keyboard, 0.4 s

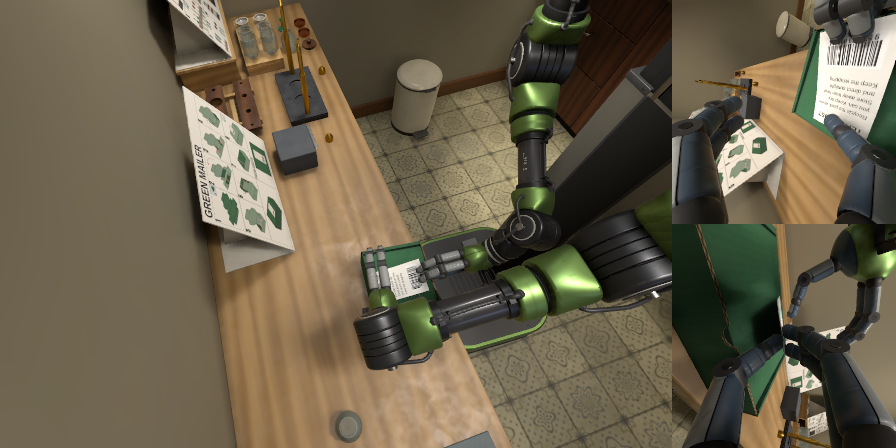R 172 729 259, -94 27 -20, -27 -96 -6, 0, tips 0 -8 145, 12 6 147, -12 6 145. L 69 691 254, 2 47 88, 23 86 -46, 90, tips 0 54 145, 12 -53 147, -12 -53 147. Base. Camera 1619, -3 88 47, 100 4 0

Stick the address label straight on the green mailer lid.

L> a1 f19 w2
